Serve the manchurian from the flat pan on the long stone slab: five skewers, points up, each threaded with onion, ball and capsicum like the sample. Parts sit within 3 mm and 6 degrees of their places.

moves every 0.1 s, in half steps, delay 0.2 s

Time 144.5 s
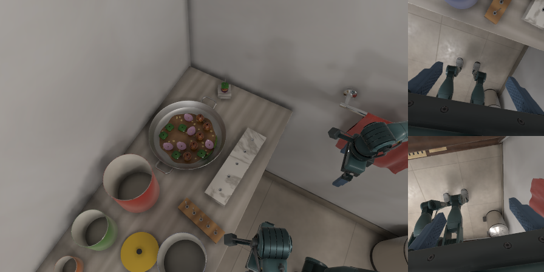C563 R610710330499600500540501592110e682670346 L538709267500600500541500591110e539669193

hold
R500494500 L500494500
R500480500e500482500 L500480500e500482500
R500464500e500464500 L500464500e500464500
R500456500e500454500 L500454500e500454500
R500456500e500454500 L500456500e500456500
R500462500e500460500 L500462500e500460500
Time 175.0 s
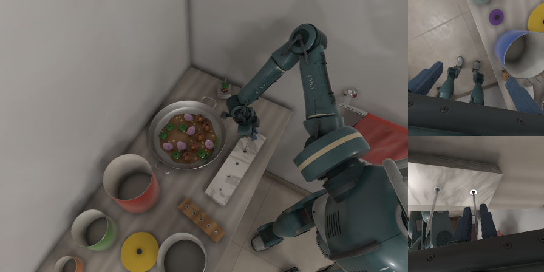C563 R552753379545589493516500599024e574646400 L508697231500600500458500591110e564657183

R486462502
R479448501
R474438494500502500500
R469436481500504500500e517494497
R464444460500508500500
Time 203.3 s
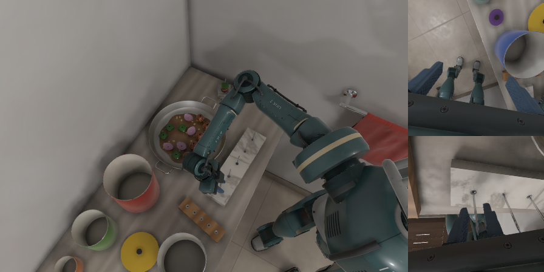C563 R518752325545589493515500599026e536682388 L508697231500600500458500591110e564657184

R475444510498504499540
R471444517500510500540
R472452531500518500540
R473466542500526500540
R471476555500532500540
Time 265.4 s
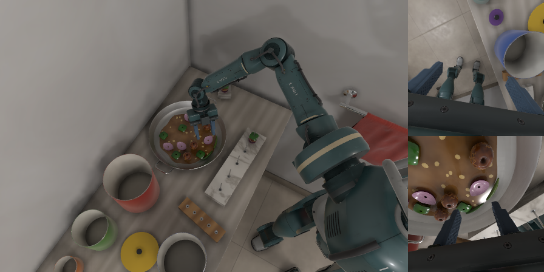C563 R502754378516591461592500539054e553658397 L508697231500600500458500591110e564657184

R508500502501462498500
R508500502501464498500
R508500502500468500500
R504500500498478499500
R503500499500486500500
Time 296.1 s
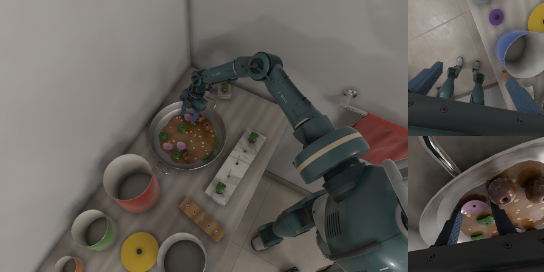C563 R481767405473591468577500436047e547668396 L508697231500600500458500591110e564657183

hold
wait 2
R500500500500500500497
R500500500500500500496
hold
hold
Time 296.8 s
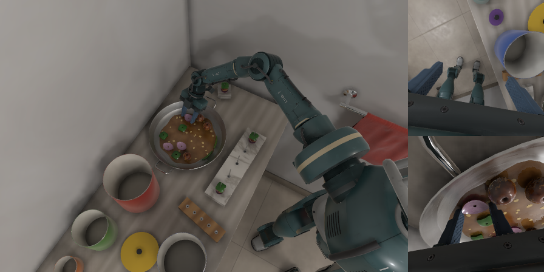C563 R481767405473591468577500436042e547668396 L508697231500600500458500591110e564657183

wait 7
R500490500
R500480500
R500462500
R504450497500498500500
R510446494500492500500
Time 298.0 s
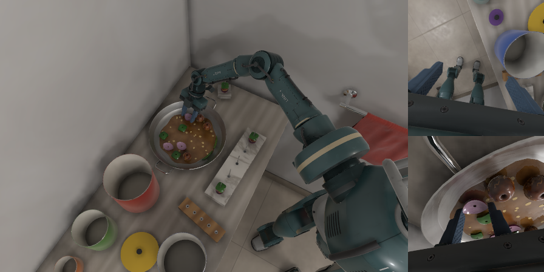C563 R481764405473591468577500436041e549665396 L508697231500600500458500591110e564657183

R515452487500484500500
R523466480500476500500
R532478476498470499500
R537484474498466499500
R539486475500464500500
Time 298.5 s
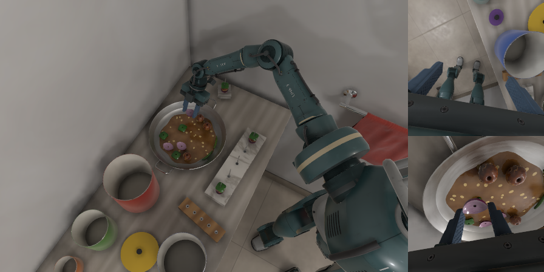C563 R485752402477591465585501447041e554656397 L508697231500600500458500591110e564657183

R540488473498464499500
R540488473499464497500
R540488473499464497500
R540488473500464500500
R540488473500464500500
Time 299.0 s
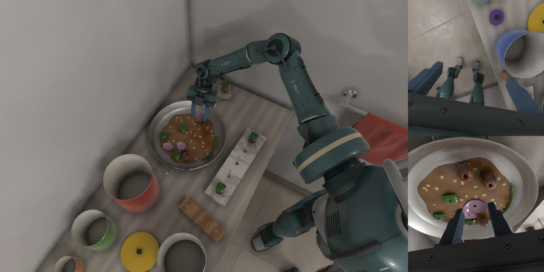C563 R496748395491591459597500478041e558651398 L508697231500600500458500591110e564657183

R540488473498464499500
R540488473498464499500
R539488475500464500500
R539486475501462498500
R539486475499462497500
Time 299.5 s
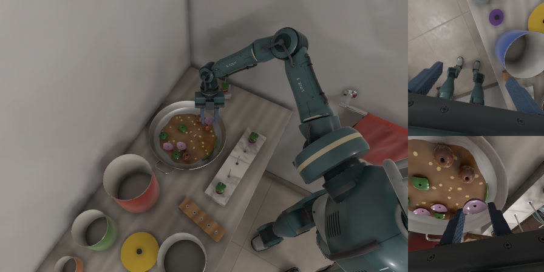C563 R507745388504591458599501511041e562646397 L508697231500600500458500591110e564657183

R539488475498464499500
R539488475500464500500
R539486475500464500500
R539486475499464497500
R539488475499464497500
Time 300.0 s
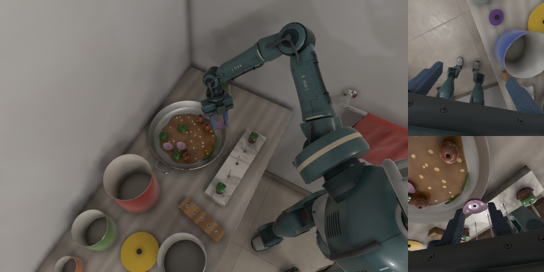C563 R518742381518591463590501545041e565641396 L508697231500600500458500591110e564657183

R538488476500464500500
R538488476500464500500
R538488476498464499500
R536488477498468499500
R531488482500472500500
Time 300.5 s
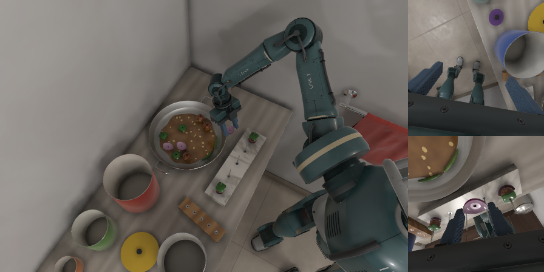C563 R528738375530591471569500572041e568636395 L508697231500600500458500591110e564657183

R522492486501478498500
R513496491501486498500
R506498496
R503500499
R500500500498500499500
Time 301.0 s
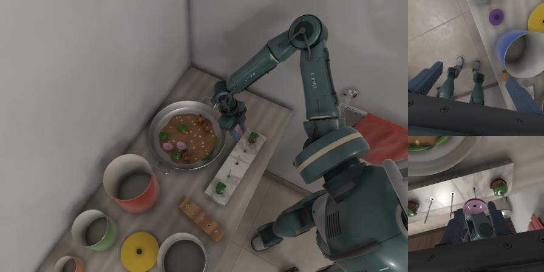C563 R535736371536591478553500585041e569634394 L508697231500600500458500591110e564657183

hold
hold
R504500495500502500500
R512500490500506500500
R522500482499512502500
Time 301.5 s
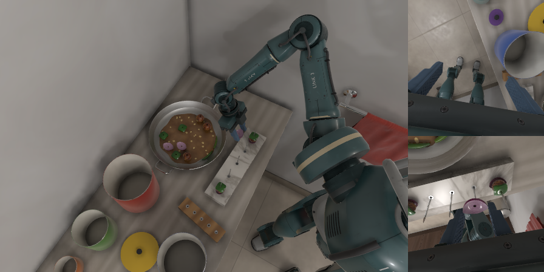C563 R535736371536591477553500585041e569634394 L508697231500600500458500591110e564657183

R529502477499516502500
R531504477502518501500
R528508480500516500500
R520514487500510500500
R510518494
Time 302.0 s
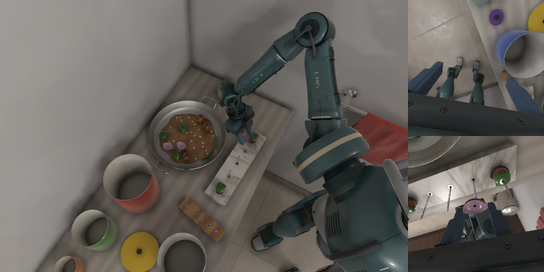C563 R542737366532591474563500577041e573630393 L508697231500600500458500591110e564657183

R504526497
R501534498
R500544500
R500552500
R500556500
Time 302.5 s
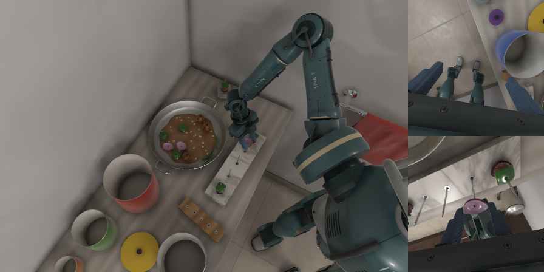C563 R544744364532591472566500576041e569634394 L508697231500600500458500591110e564657183

R500556500
R500548500
R500538500
R500526500
R500514500
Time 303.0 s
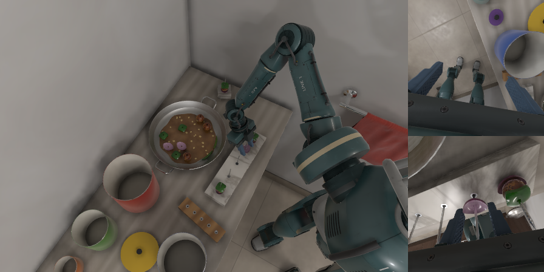C563 R544758364532591472566500575041e561644396 L508697231500600500458500591110e564657183

hold
hold
hold
R500500500500500500510
hold
hold
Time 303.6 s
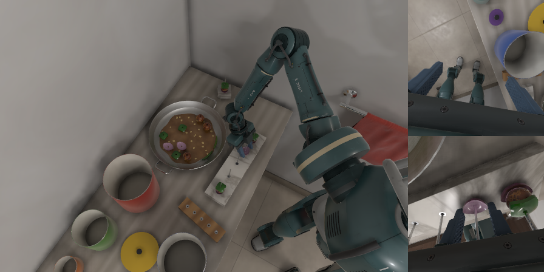C563 R543761364531591472566500575042e560645397 L508697231500600500458500591110e564657183

hold
R497496501
R493488505
R485476513
R480464519
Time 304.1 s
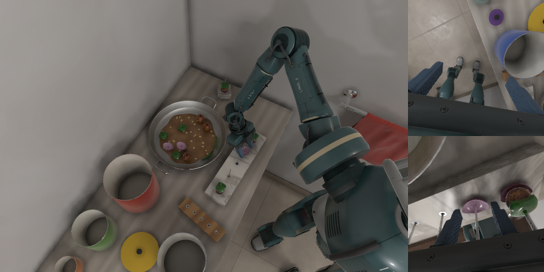C563 R543760365531591472566500575051e560644397 L508697231500600500458500591110e564657183

R472456524
R465450525
R455454520500502500497
R443468512500504500500
R429488499501504498500
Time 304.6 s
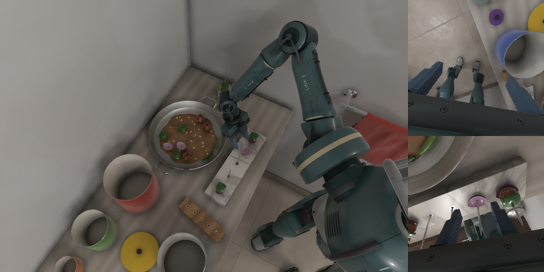C563 R534748370531591472566500575049e565640396 L508697231500600500458500591110e564657183

R413504486501506498497
R403514479500506500500
R401520476500508500497
R400520473500508500500
R398520472499508502500
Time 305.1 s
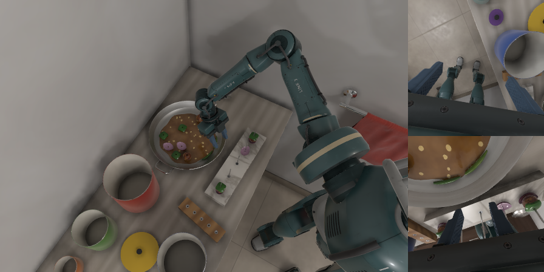C563 R511748367530591470570500571042e554653397 L508697231500600500458500591110e564657183

R401520474501506503500
R411518476502506501500
R429514481
R451510487501504503500
R472506493
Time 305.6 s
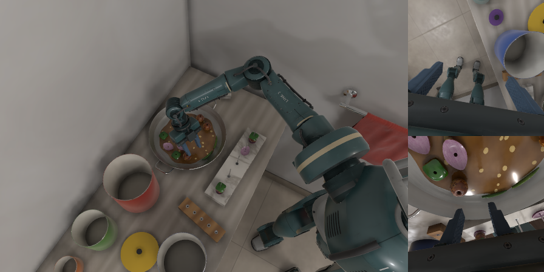C563 R487753360529590468574500567042e541676392 L508697231500600500458500591110e564657183

hold
R498500499500500500500
hold
hold
R500506500
R499516502
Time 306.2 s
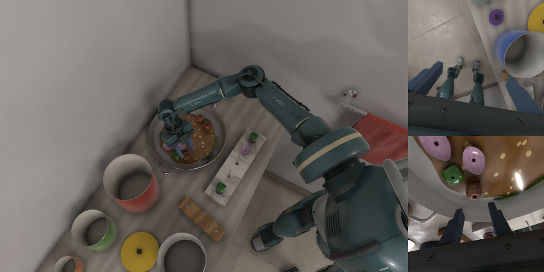C563 R484754359528591468575500566042e539679390 L508697231500600500458500591110e564657183

R499528502
R502538501
R502540501
R500536500500498500500
R500526500
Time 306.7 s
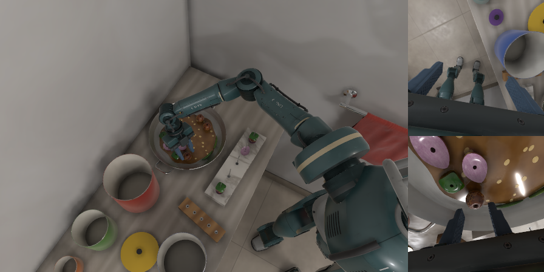C563 R484762360528591468575500566042e538682389 L508697231500600500458500591110e564657183

R500516500
hold
R500502500
R500500500500500500497
hold
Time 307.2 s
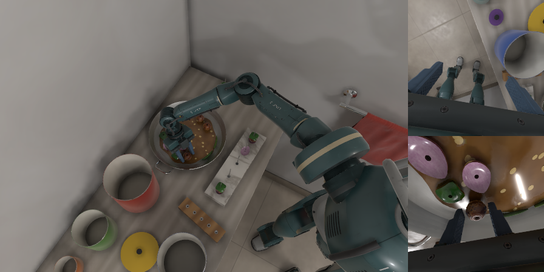C563 R484765359528591468575500566042e537685387 L508697231500600500458500591110e564657183

R500500500500500500497
hold
R500500500500500500497
hold
hold
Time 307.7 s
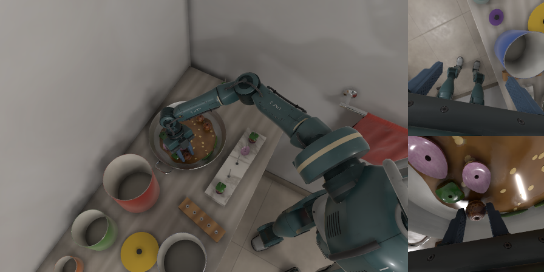C563 R484765359528591468575500566034e537685387 L508697231500600500458500591110e564657183

hold
R500500500500500500497
R500500500500500500496
R500500500500500500509
R500500500500500500497
R500500500500500500496
R500500500500500500509
R500500500500500500497
hold
R500500500500500500509
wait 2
R500490500
R500478500
R501460498
R506448501
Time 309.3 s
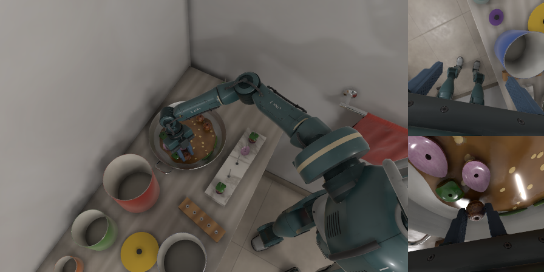C563 R484763360528591468575500566032e537684388 L508697231500600500458500591110e564657183

R524442505500496500500
R545442509498494499500
R569450514498490499500
R590458517499486497500e553416528
R599462520499484497500e559408520
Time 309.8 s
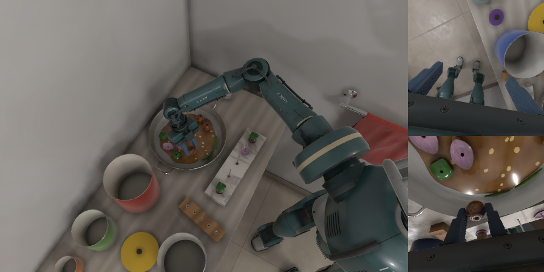C563 R493749361529591470572500570032e545669394 L508697231500600500458500591110e564657183

R601464521498484499500e561408512
R603464522501484498500e564410505
R602464519500484500500
R596466518498484499500
R583470516498486499500
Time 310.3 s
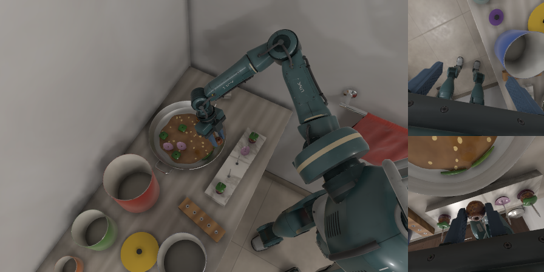C563 R520739367533591475560500580032e561645397 L508697231500600500458500591110e564657184

R561480512499490497500
R539488508501494498500
R518494504
R505498503500498500500
hold
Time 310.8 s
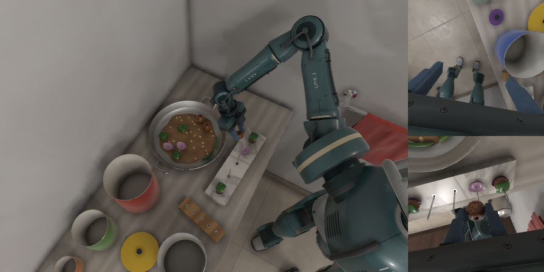C563 R534734370536591478553500585032e571635395 L508697231500600500458500591110e564657184

hold
R504500495
R513500491
R524502483
R531504477
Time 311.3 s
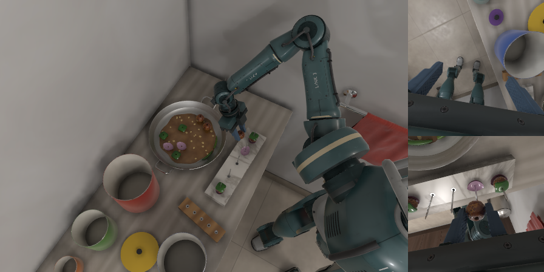C563 R536734369536591478553500585032e572635395 L508697231500600500458500591110e564657184

R530508479
R524512483
R516520490
R506528496
R502538501
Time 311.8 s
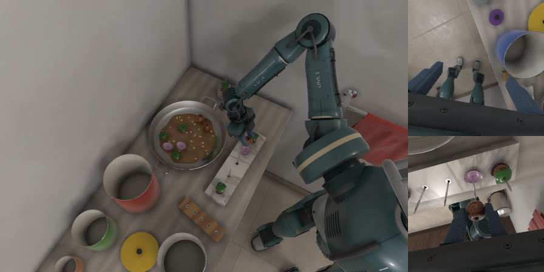C563 R543738364536591478553500585032e573633394 L508697231500600500458500591110e564657184

R501546503
R500556500
R499560502
R499556502
R500546500
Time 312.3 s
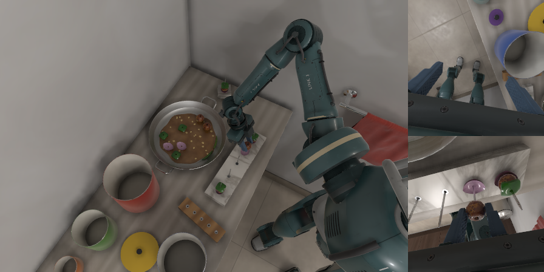C563 R543750365536591478553500585032e565641396 L508697231500600500458500591110e564657184

R500530500
R500514500
R501506498
R501502498
hold
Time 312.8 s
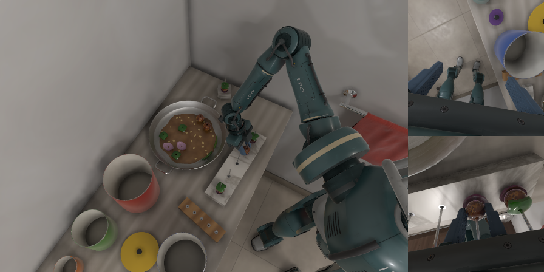C563 R543758365536591478553500585032e561645397 L508697231500600500458500591110e564657184

hold
R500500500500500500510
R500500500500500500507
hold
hold
R497496501
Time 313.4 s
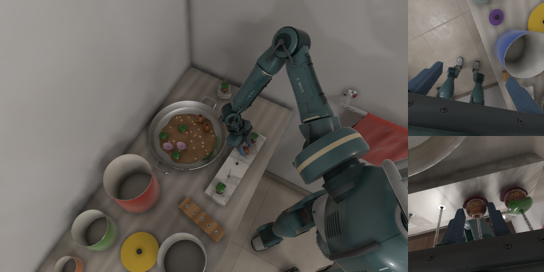C563 R543758365536591478553500585039e561645397 L508697231500600500458500591110e564657184

R493488505
R484476510
R474462516
R464454523
R461450525498504499500
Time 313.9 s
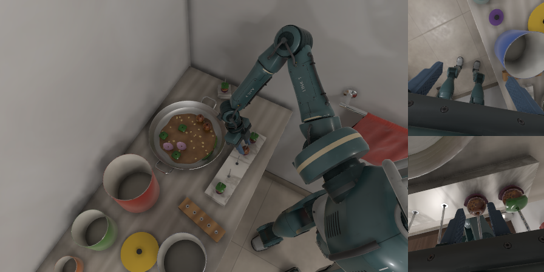C563 R540753367536591478553500585039e563643397 L508697231500600500458500591110e564657184

R458456526498510499503
R454472522500516500500
R452488521500524500500
R450502520500532500500
R447510521500538500500
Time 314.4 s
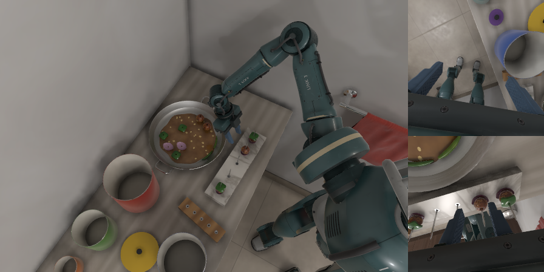C563 R528743373533590473563500578042e565642397 L508697231500600500458500591110e564657184

R446512518502538501500
R448512519502538501500
R447510521501538503500
R447510521499538502500
R448512519500538500500
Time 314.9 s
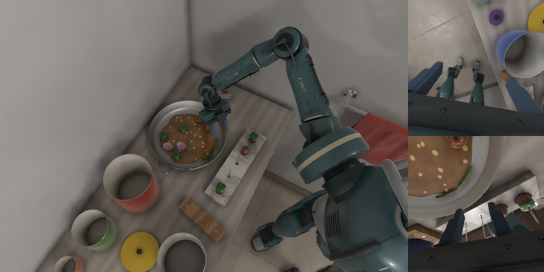C563 R512746379520590463588500548042e560648398 L508697231500600500458500591110e564657184

R448512519502538501500
R446510520502538501500
R445510522500538500500
R447512521500538500500
R447512521501538503500
